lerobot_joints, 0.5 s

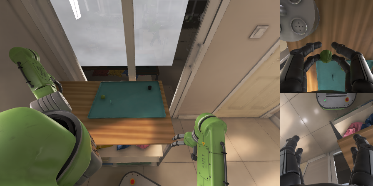R joints -15 -51 96 74 105 165 30, 369 -119 59, 0 0 -100, 0 100 0, 126, tips 18 -74 147, 18 74 147, -18 74 147, -18 -74 147. L joints 67 37 68 9 117 149 -104, 287 711 183, -2 3 -100, 91 42 0, 22, tips 18 19 147, 18 -19 146, -18 -23 147, -18 22 147. Torso joints 632. Base. Head 25 46. Camera 105 36 660, 63 29 -72, 42 -91 0
{"right_j1.pos": -14.8, "right_j2.pos": -51.3, "right_j3.pos": 95.7, "right_j4.pos": 73.9, "right_j5.pos": 105.0, "right_j6.pos": 164.8, "right_j7.pos": 29.8, "right_grip.pos": 100, "right_thumb_x.pos": 18.4, "right_thumb_y.pos": -73.8, "right_thumb_z.pos": 146.7, "right_index_x.pos": 18.4, "right_index_y.pos": 73.7, "right_index_z.pos": 146.7, "right_middle_x.pos": -18.4, "right_middle_y.pos": 73.7, "right_middle_z.pos": 146.7, "right_ring_x.pos": -18.4, "right_ring_y.pos": -73.6, "right_ring_z.pos": 146.7, "left_j1.pos": 67.4, "left_j2.pos": 37.0, "left_j3.pos": 68.1, "left_j4.pos": 9.4, "left_j5.pos": 117.2, "left_j6.pos": 149.2, "left_j7.pos": -104.3, "left_grip.pos": 17, "left_thumb_x.pos": 18.4, "left_thumb_y.pos": 19.1, "left_thumb_z.pos": 146.8, "left_index_x.pos": 18.4, "left_index_y.pos": -18.9, "left_index_z.pos": 146.4, "left_middle_x.pos": -18.4, "left_middle_y.pos": -22.6, "left_middle_z.pos": 147.2, "left_ring_x.pos": -18.4, "left_ring_y.pos": 22.3, "left_ring_z.pos": 147.2, "t1.pos": 632.2, "forward.pos": 0.0, "left.pos": 0.0, "turn_left.pos": 0.0, "pan.pos": 25.0, "tilt.pos": 45.8}

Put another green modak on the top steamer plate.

{"right_j1.pos": -14.8, "right_j2.pos": -51.5, "right_j3.pos": 96.2, "right_j4.pos": 73.5, "right_j5.pos": 104.9, "right_j6.pos": 165.0, "right_j7.pos": 29.6, "right_grip.pos": 100, "right_thumb_x.pos": 18.4, "right_thumb_y.pos": -73.8, "right_thumb_z.pos": 146.7, "right_index_x.pos": 18.4, "right_index_y.pos": 73.6, "right_index_z.pos": 146.7, "right_middle_x.pos": -18.4, "right_middle_y.pos": 73.6, "right_middle_z.pos": 146.7, "right_ring_x.pos": -18.4, "right_ring_y.pos": -73.6, "right_ring_z.pos": 146.7, "left_j1.pos": 78.9, "left_j2.pos": 53.6, "left_j3.pos": 45.6, "left_j4.pos": 12.2, "left_j5.pos": 123.2, "left_j6.pos": 142.0, "left_j7.pos": -110.5, "left_grip.pos": 18, "left_thumb_x.pos": 18.4, "left_thumb_y.pos": 19.3, "left_thumb_z.pos": 146.9, "left_index_x.pos": 18.4, "left_index_y.pos": -19.5, "left_index_z.pos": 146.4, "left_middle_x.pos": -18.4, "left_middle_y.pos": 0.0, "left_middle_z.pos": 139.2, "left_ring_x.pos": -18.4, "left_ring_y.pos": 0.8, "left_ring_z.pos": 139.2, "t1.pos": 630.7, "forward.pos": 0.0, "left.pos": 0.1, "turn_left.pos": 0.0, "pan.pos": 24.9, "tilt.pos": 45.8}
